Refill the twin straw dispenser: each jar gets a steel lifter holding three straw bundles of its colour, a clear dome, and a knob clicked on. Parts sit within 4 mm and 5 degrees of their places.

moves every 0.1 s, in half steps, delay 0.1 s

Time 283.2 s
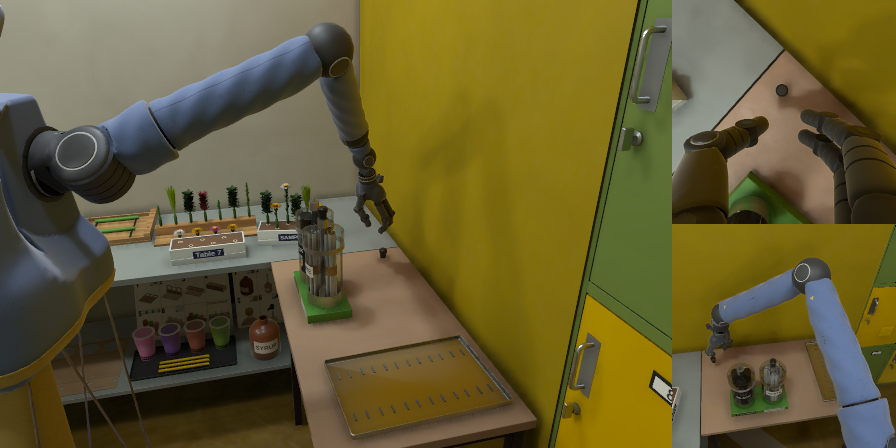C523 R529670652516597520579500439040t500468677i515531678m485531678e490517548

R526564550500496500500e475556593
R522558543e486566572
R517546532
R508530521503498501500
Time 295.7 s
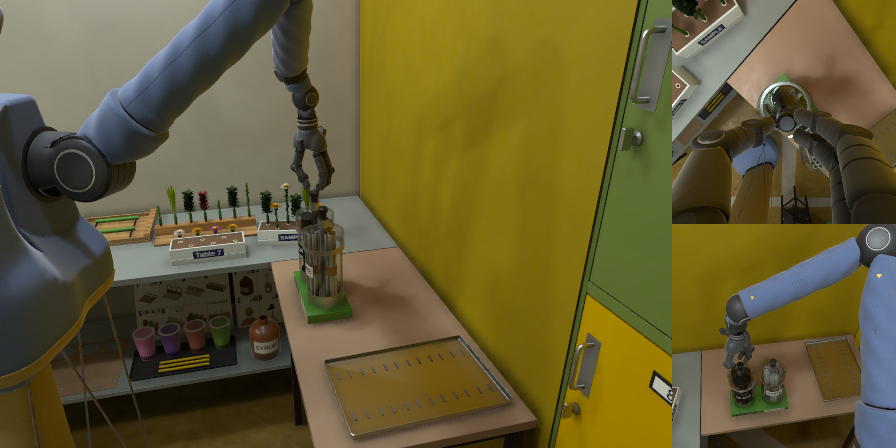C523 R478618613504600506582500443029t500473676i515524678m485525678e475477511

Rm500502500
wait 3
R496500498503500498500
R495504496507500496500
R497508495510500494500
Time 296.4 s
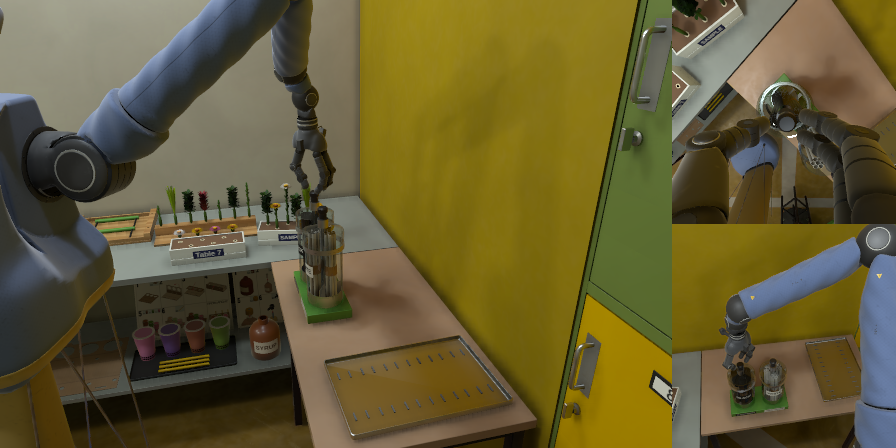C523 R478618613505600507582500443036t500470677i515529678m485529678e475477510

R499510494512500493500
R497512495514500492500
R495512496512500493500
R495510496509500492500
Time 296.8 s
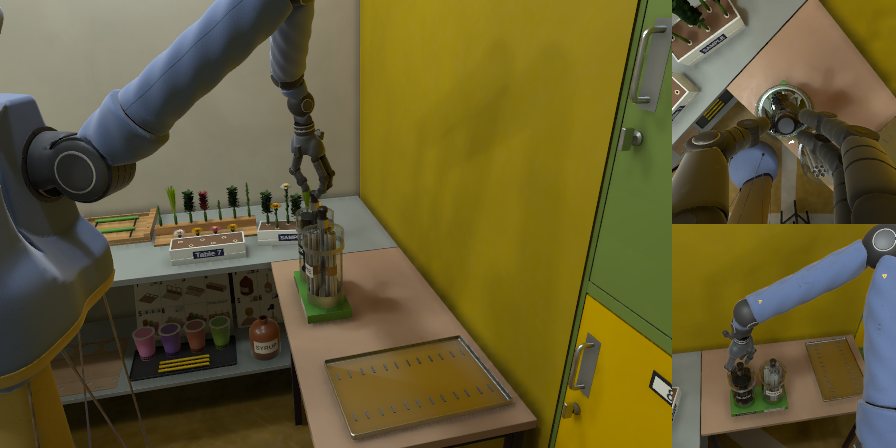C523 R478621612509598515583500443036t500470677i515529678m485529678e477479505

R496506498507500493500
R496502498
hold
R497496499502500499500
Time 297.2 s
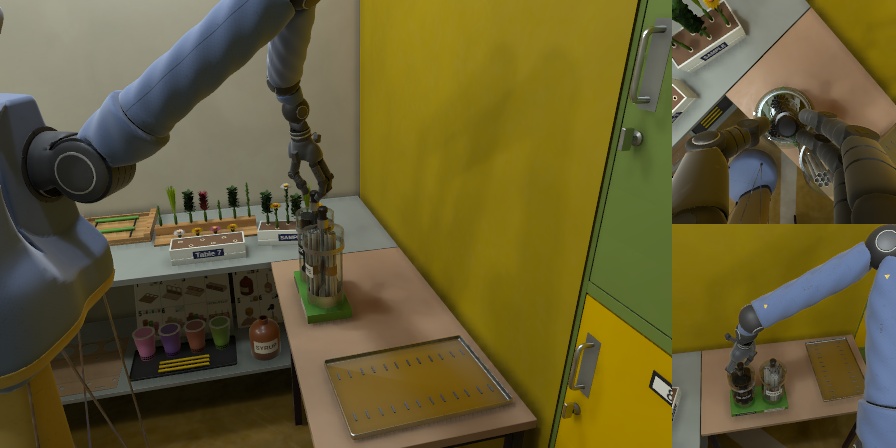C523 R477623612514597520583500444036t500470677i515529678m485529678e478481503

Rt500504500i500496500m500496500
Rt500512500i500488500m500488500
R498498497t500512500
Rt500504500i500497500m500497500
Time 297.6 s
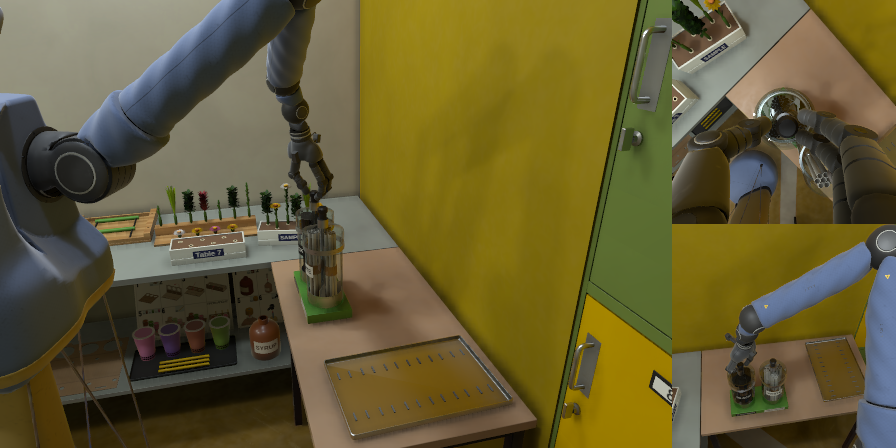C523 R477623612514597520583500444028t500474677i515525678m485525678e479481503

Rt500501498i500501499m500500499
Rt500507496i500496497m500496497
Rt500513494i500491496m500491496
Rt500512495
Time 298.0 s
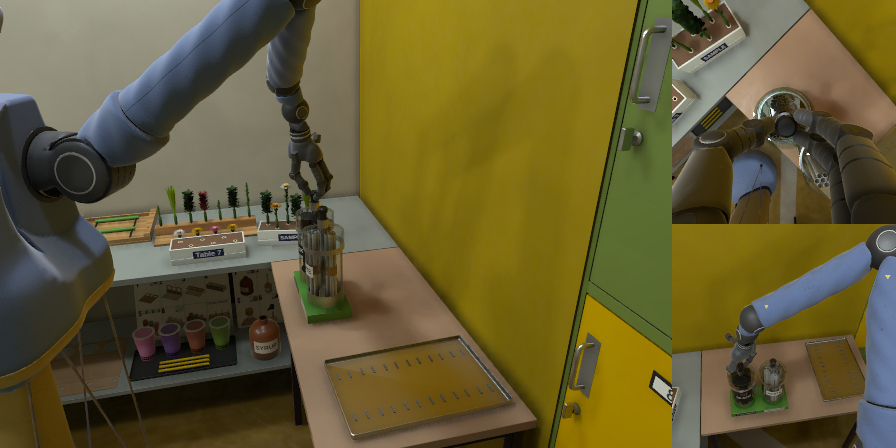C523 R478623612514597520583500444022t500478676i515522678m485522678e479481503

Rt500513495i500490497m500489497
R496494498
R496492498
R497490499
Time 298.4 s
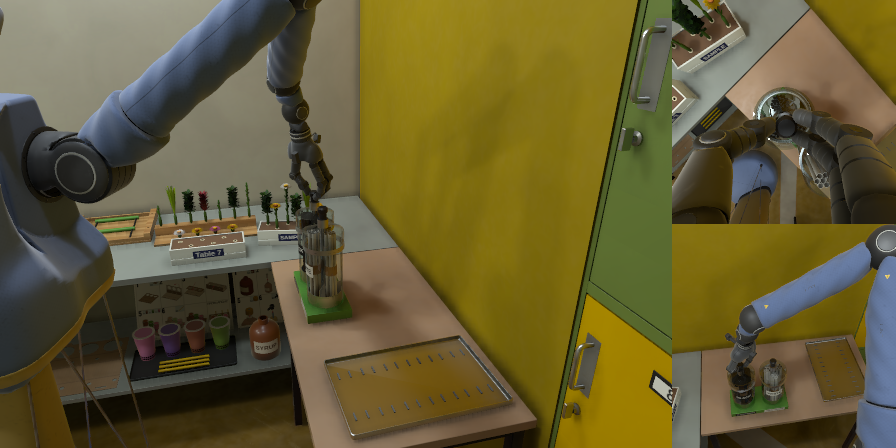C523 R478623612514597520583500444019t500479675i515520677m485521677e479481503

R497490499
R499490498
R498490497
R496490498
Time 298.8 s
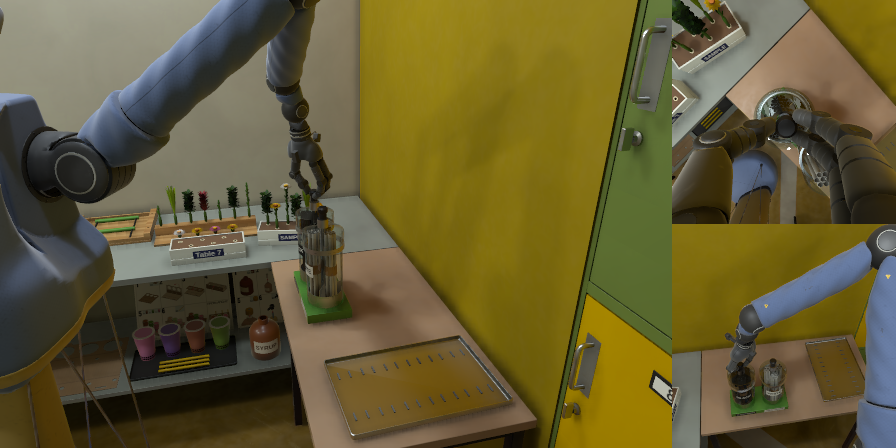C523 R478622612514597520583500444019t500479675i515520677m485521677e478481502

R496490498
hold
hold
R499494498
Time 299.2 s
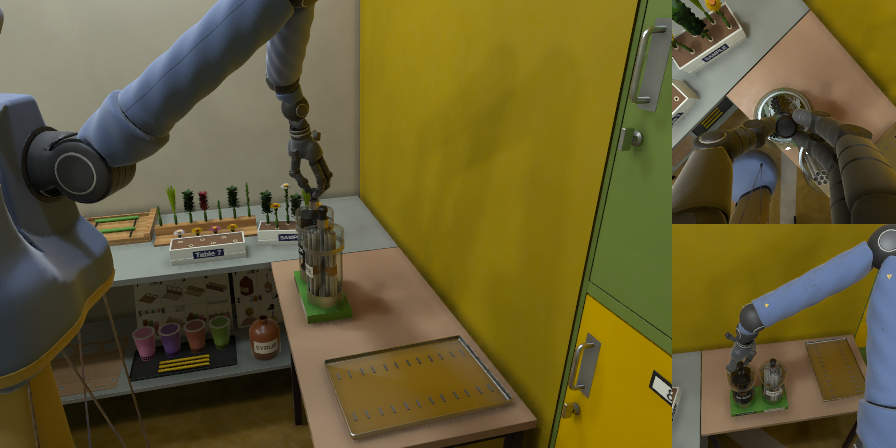C523 R477622612514597520583500444019t500479675i515520677m485521677e478480502

hold
hold
R496496498
R496498498
R496500498
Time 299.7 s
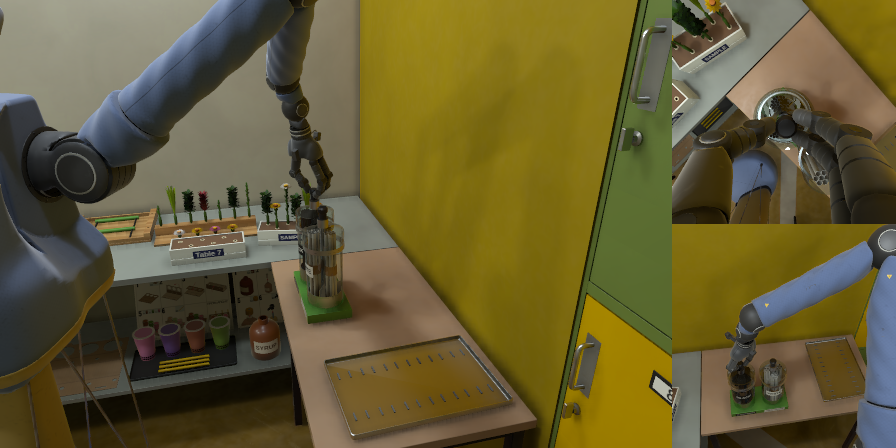C523 R478622612514597520583500444019t500479675i515520677m485521677e478480502

R496502498
R496502498
R498502497
R498500497
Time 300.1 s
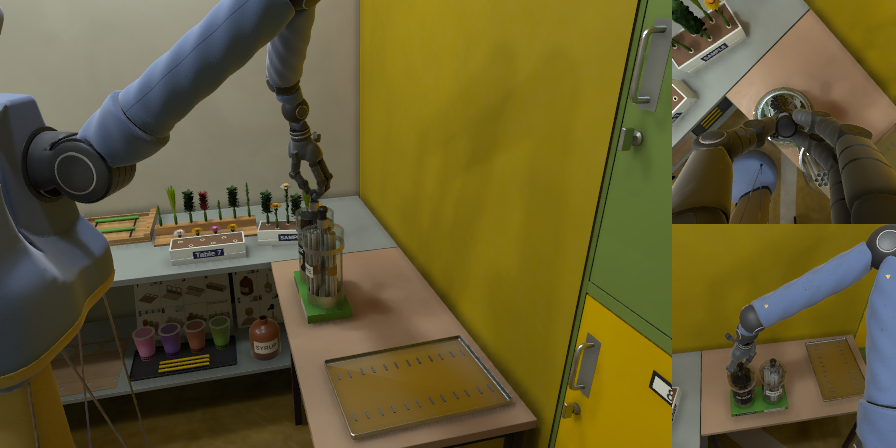C523 R477623612514597520583500444019t500479675i515520677m485521677e478481502

R496500498
R496498498
Rt500510497i500493498m500492497
R498498497t500503499i500498499m500497499
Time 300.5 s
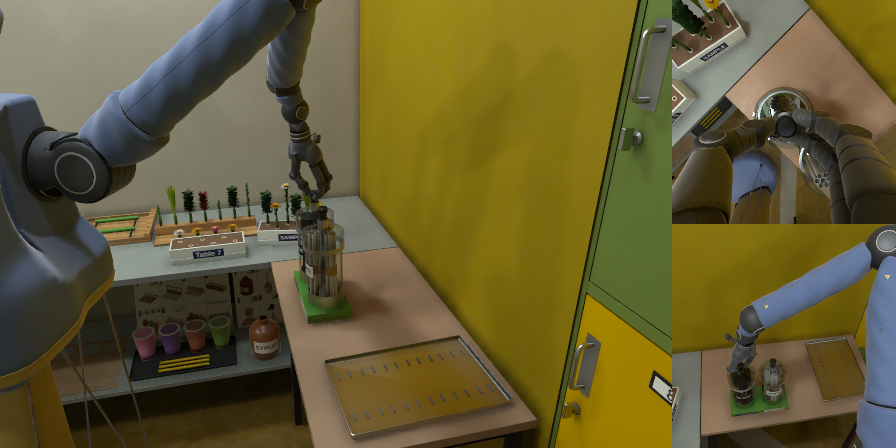C523 R477623612514597520583500444020t500478676i515520677m485521677e479481503

Rt500499500i500501500m500501500
Rt500498500i500502500m500502500
Rt500497500i500503500m500504500
Rt500497500i500503500
Ri500503500m500503500
Rt500498500m500502500
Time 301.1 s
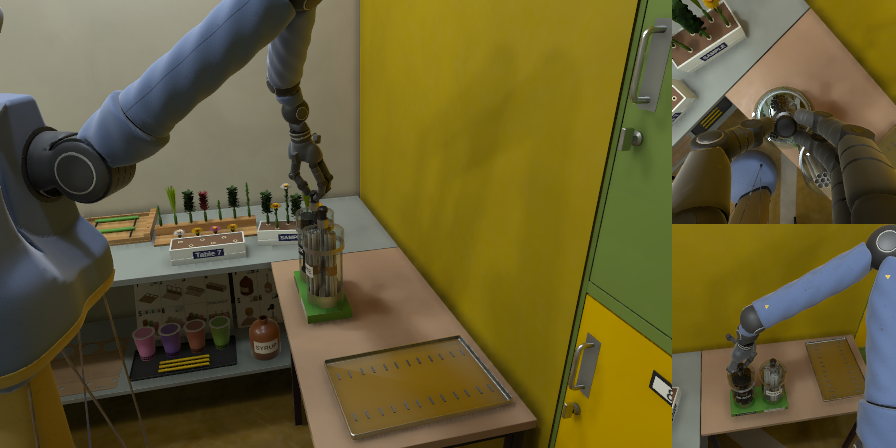C523 R478624612514597520583500444027t500475676i515524677m485525677e479481502

Rt500495500i500505500m500505500
R496488498505500497500t500489501i500511501m500511501
R496480498508500495500
R495476496510500494500
R495476496512500493500t500497500m500503500
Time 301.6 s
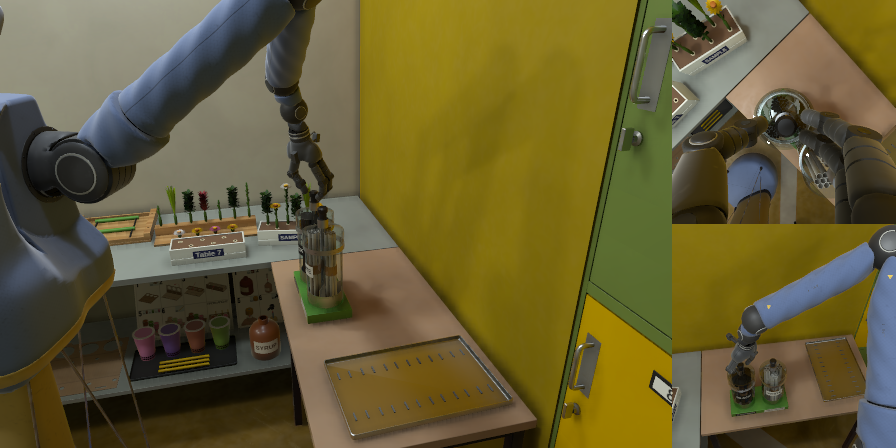C523 R477622612516596523583500444045t500465677i515533678m485534678e479481500

R496476498512500493500i500502500
R496478498510500494500t500499500e495498477
R499486498506500494500e497498488
Re502502496
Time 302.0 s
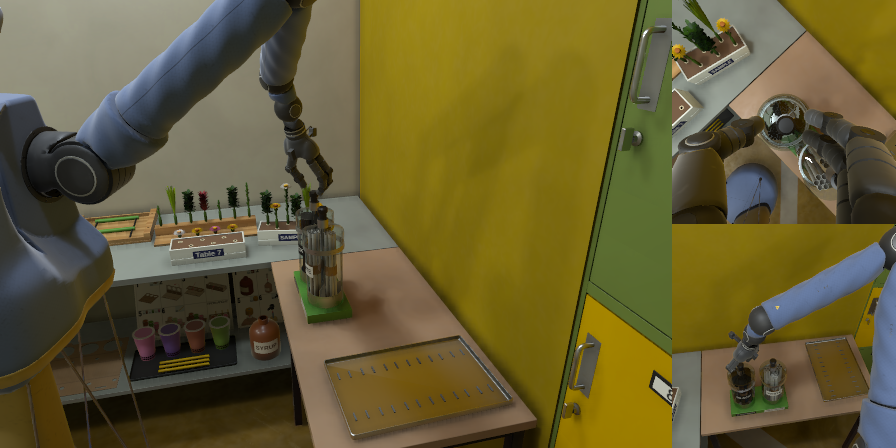C523 R477618611520593531583501444051t500462677i515536678m485537678e477480494

R497496499
hold
Rt500504500i500495500m500495500
R496500498498500501500t500505500
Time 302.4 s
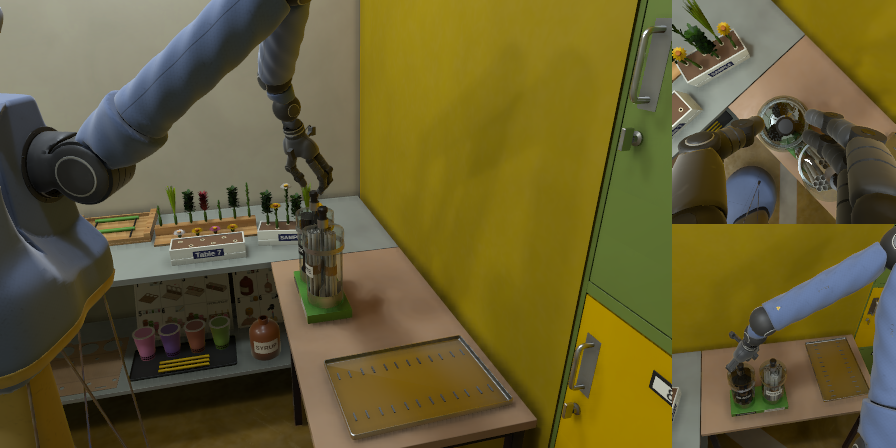C523 R477617612522593531583500444052t500462677i515537678m485537678e477479494

R496506498t500505500i500495500m500495500
R497510499497500502500t500501500i500499500m500499500
R499514498495500503500t500504499i500496499m500496499
R499514498495500503500t500503500i500497500m500497500
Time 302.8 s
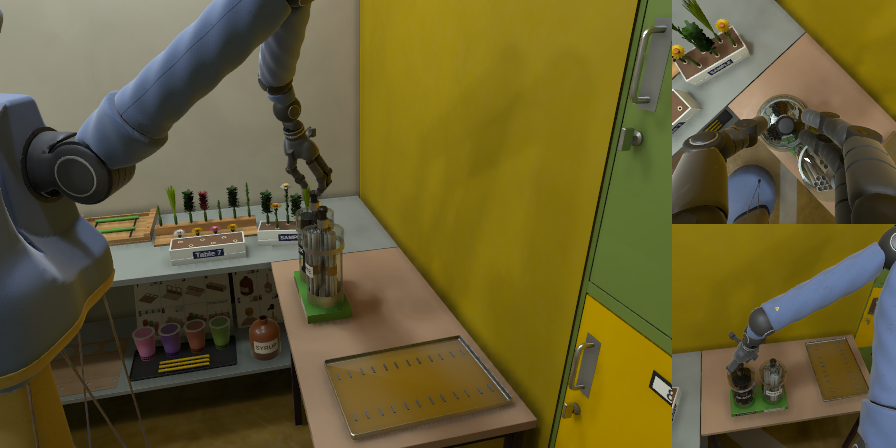C523 R477619612521593530583500444042t500467677i515532678m485532678e477480496

R497514499495500503500t500505499i500496499m500496499
R497512499t500501500i500499500m500499500
R496508498497500502500t500505499i500496499m500496499
R496502498t500499501i500500501m500500501
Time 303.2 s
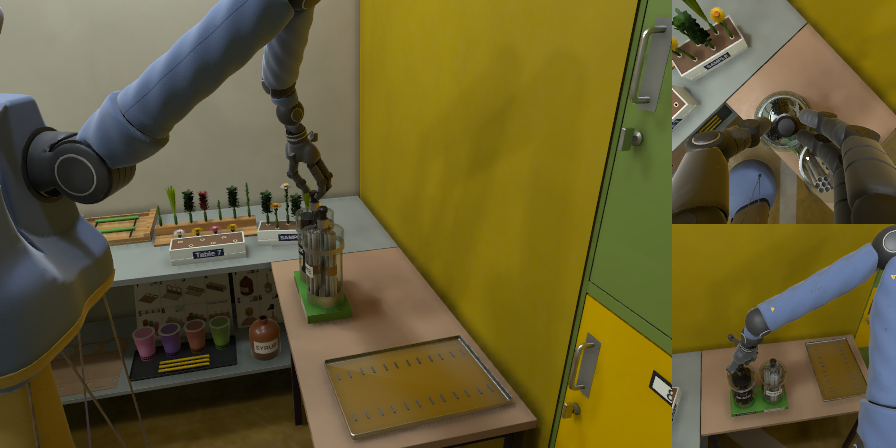C523 R477623612518595526583500444035t500471676i515528678m485528678e479481499

hold
hold
Rt500508500i500492500m500492500
Rt500512500i500487500m500487500
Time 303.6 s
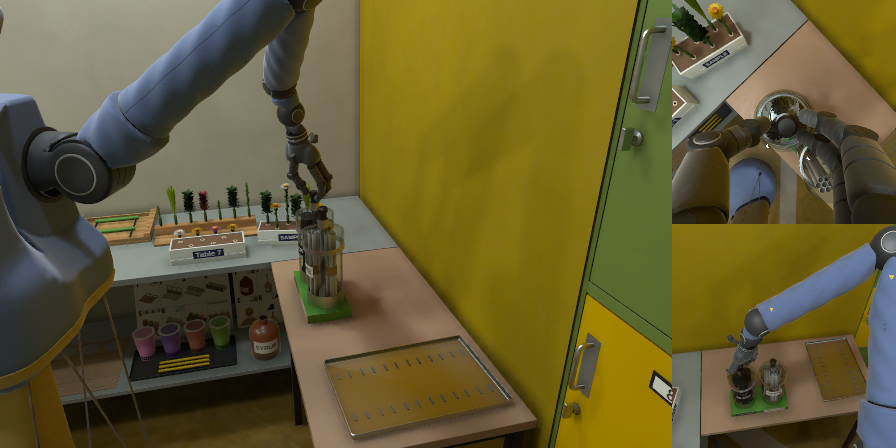C523 R477623612518595526583500444035t500471677i515528678m485528678e479481500

Rt500512500i500487500m500487500
Rt500503499i500498499m500497499
Rt500508495i500495496m500495496
Rt500514493i500491495m500491495
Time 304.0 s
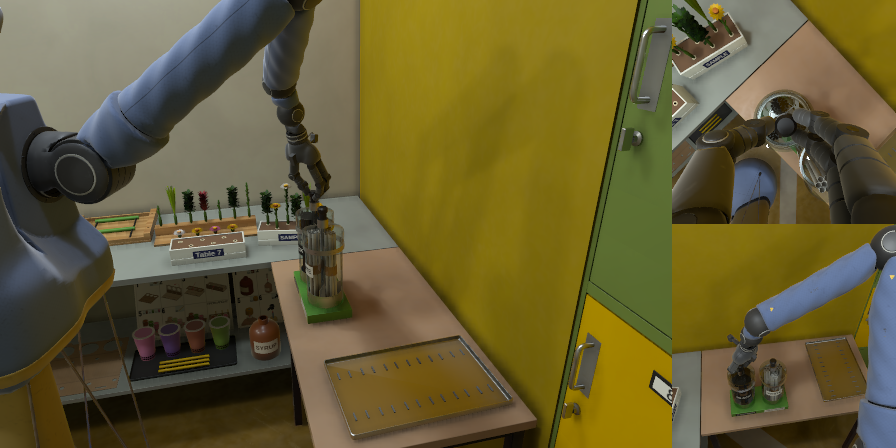C523 R477623612518595526583500444021t500477678i515521679m485521679e479481500

Rm500490496
R496492498t500515494i500489496m500488496
hold
R495490496t500514495
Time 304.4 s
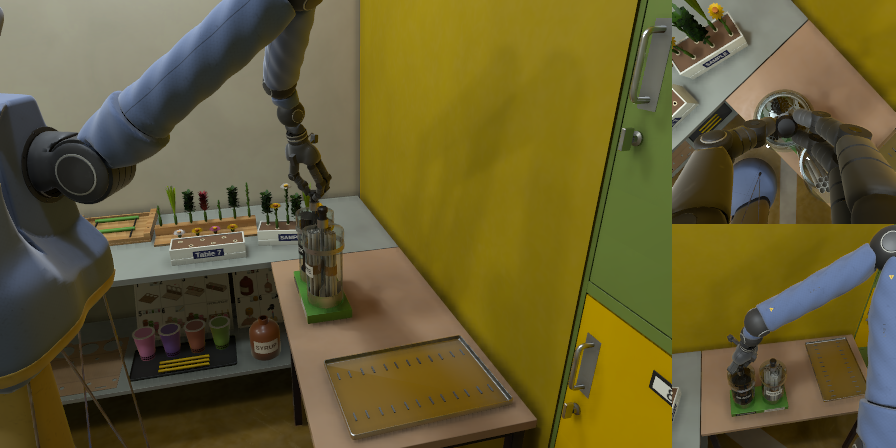C523 R477623612518595526583500444019t500479676i515521678m485521678e479481500

hold
R498490497
hold
hold
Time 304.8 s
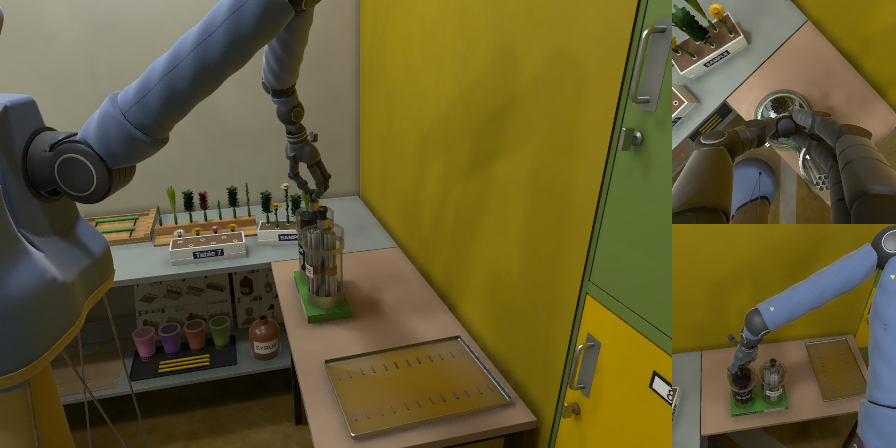C523 R477622611518595526583500444019t500479676i515521678m485521678e479481499

hold
R496496498
hold
R496498498
R496498498
R496500498498500501500
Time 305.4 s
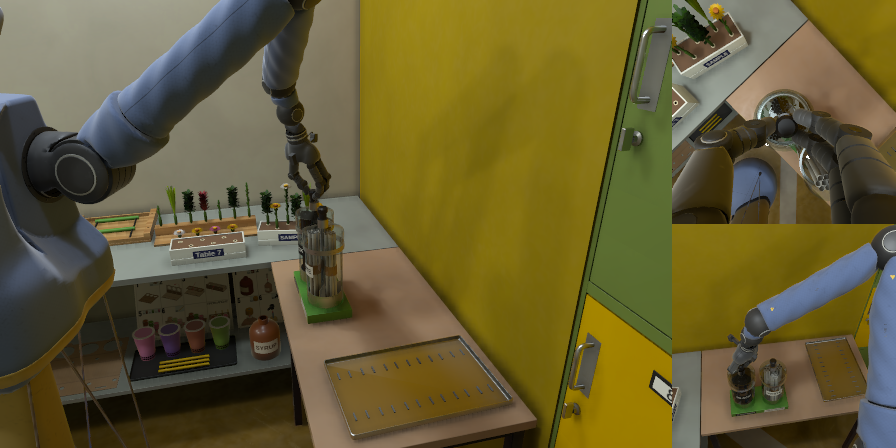C523 R477623611518595526583500444019t500479676i515521678m485521678e479481499

R498500497
R499500498
R496500498
R496498498
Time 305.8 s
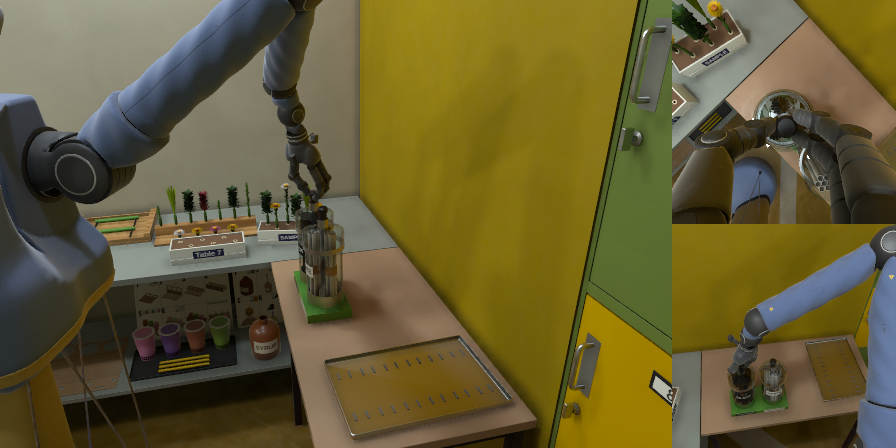C523 R477624611517595525583500444019t500479676i515521677m485521678e479481500

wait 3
Rt500507497i500494498m500494498
Rt500499500i500499500m500499500
Rt500498500i500502500m500502500
Rt500498500i500503500m500503500
Rt500497500i500504500m500504500
Rt500495500i500505500m500505500
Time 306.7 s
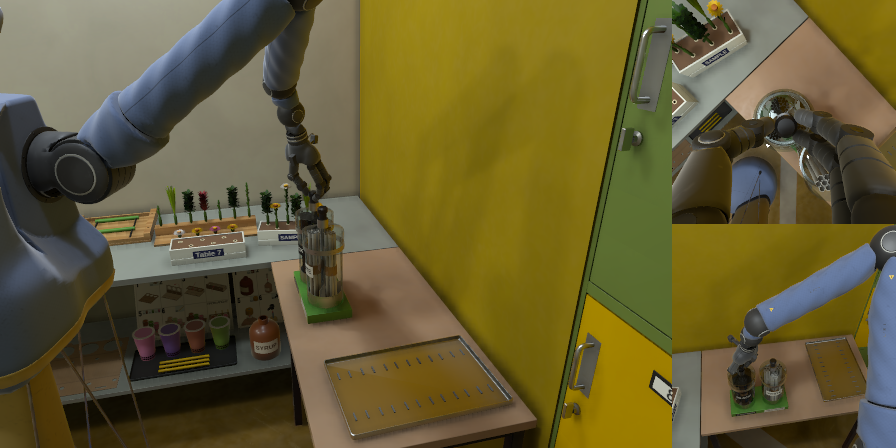C523 R477624611517595525583500444024t500476676i515523678m485523678e479482500

hold
Rm500502500
R496492498502500499500t500492500i500508500m500507500
R496484498503500498500t500490500i500509500m500509500
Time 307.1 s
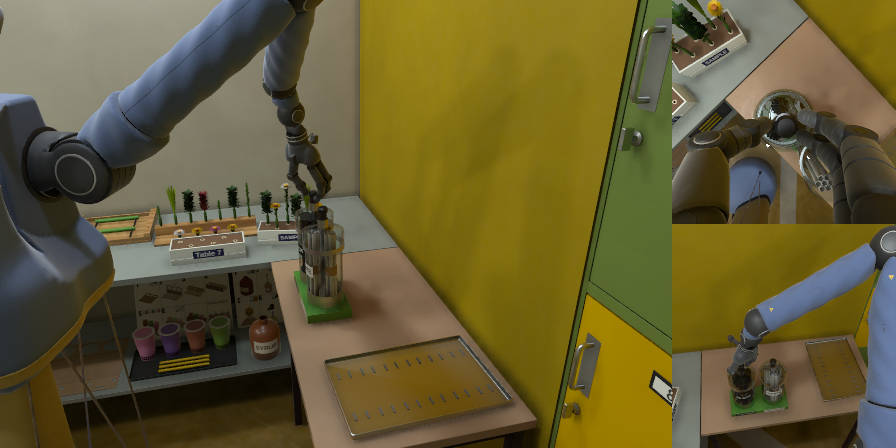C523 R477624611517595525583500444033t500472676i515527678m485527678e479482500

R498478497507500496500
R498476497507500496500
R498476497507500496500i500502500
R496476498507500496500
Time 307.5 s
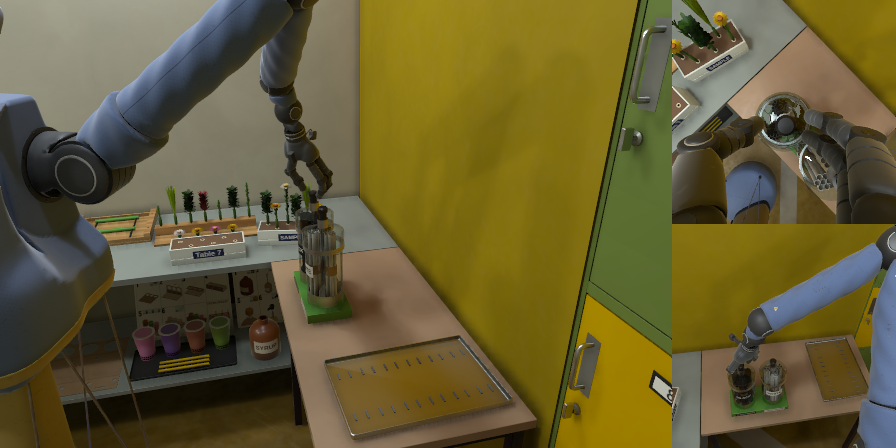C523 R477620611519594529583500444051t500462676i515536678m485536678e478481496

R496482498
hold
hold
hold
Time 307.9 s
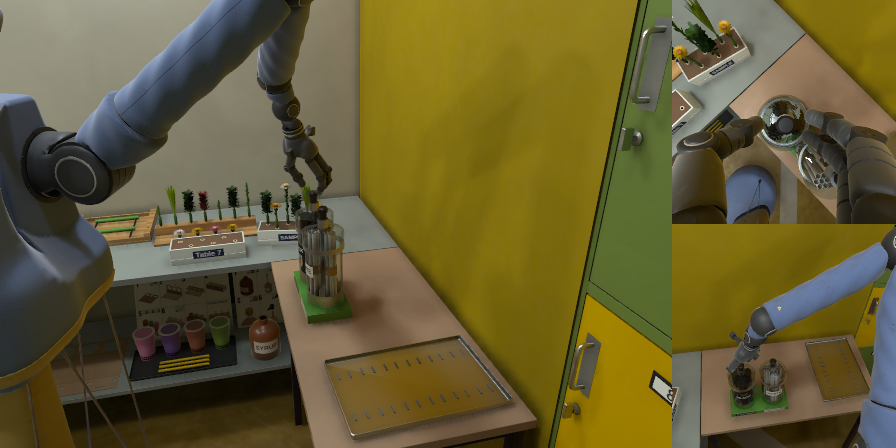C523 R477617611521593531583500444052t500462676i515536678m485536678e477480493

R494486494
R487476487502502499500
R478470480502506499500
R472468477500512500500t500495500i500505500m500505500
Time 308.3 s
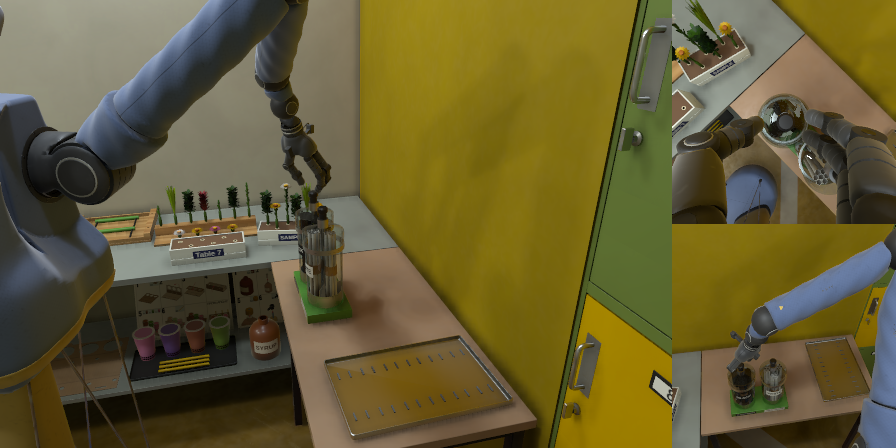C523 R476615609521593531582500443052t500462676i515536678m485536678e476479492

R464468473498518501500t500494500i500506500m500506500e482482494
R459470469498524501500e499500491
R456474466498530501500m500503500e504502495
R456478464498534501500e504504507
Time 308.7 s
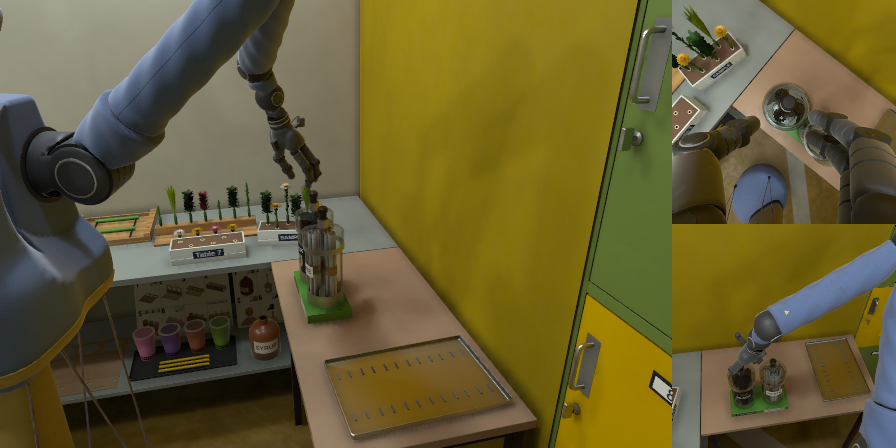C523 R468609604525593528573501432062t500457676i515541678m485541678e473475489

R455480462497536502500e504504514
R455482465497534502500e498496515
R459484469497530502500e502500515
R466486472498526501500e513512513
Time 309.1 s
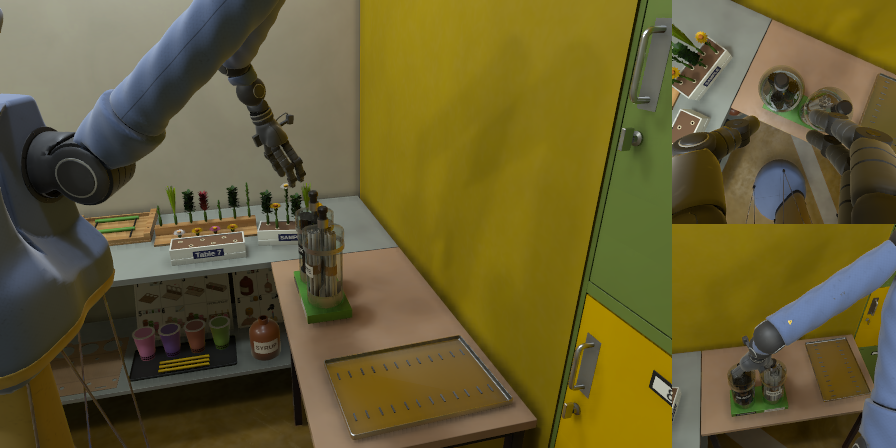C523 R460605596530593520554500416063t500456676i515542678m485542678e472474491

R475490478498520501500e512512509
R483492484498514501500
R488494491498508501500
hold
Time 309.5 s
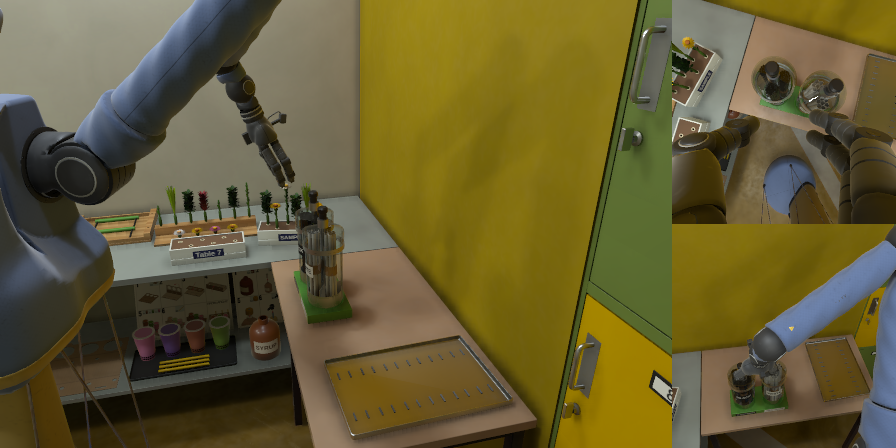C523 R455604592532594515542500409063t500456676i515542678m485542678e472474494

hold
hold
hold
hold
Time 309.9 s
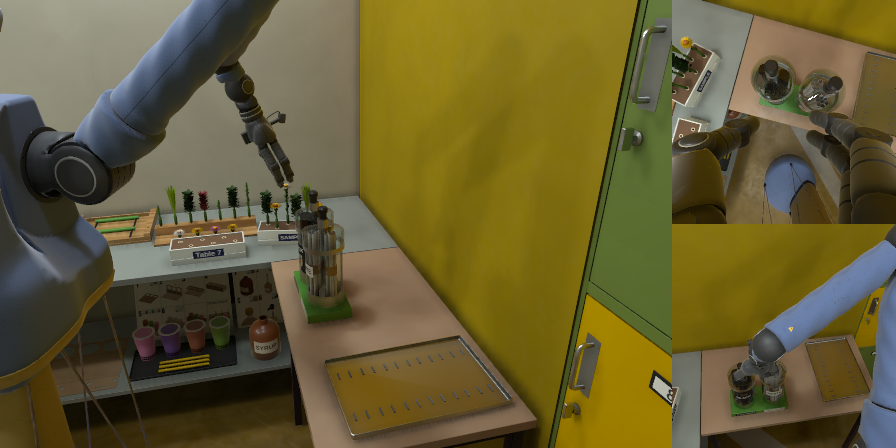C523 R455604592531594514542500409063t500456676i515542678m485542678e471473494

hold
hold
hold
hold
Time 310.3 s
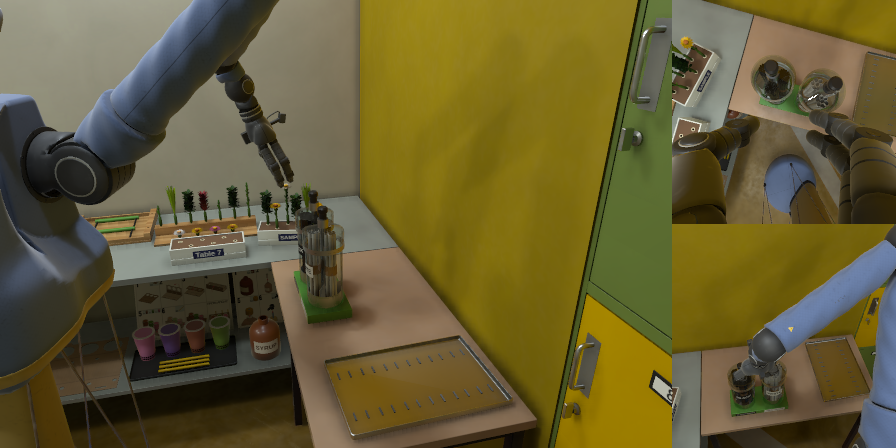C523 R455603592531594514542500409063t500456676i515542678m485542678e471473494

hold
hold
hold
hold
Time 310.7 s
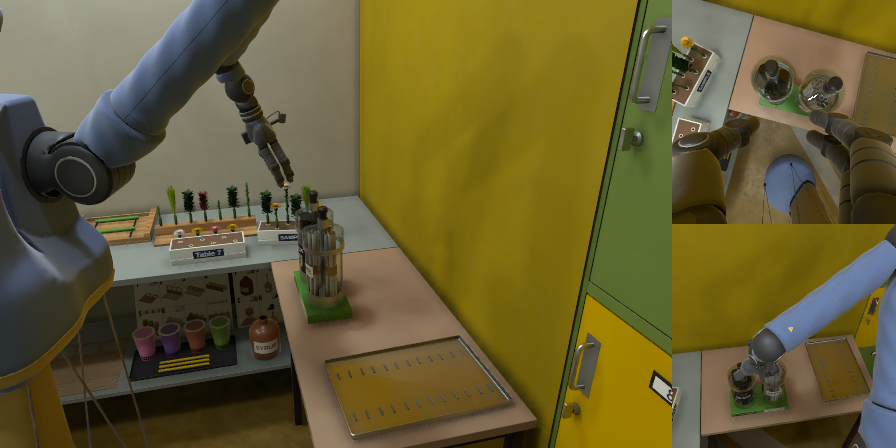C523 R455604592531594514542500409063t500456676i515542678m485542678e471473494

done
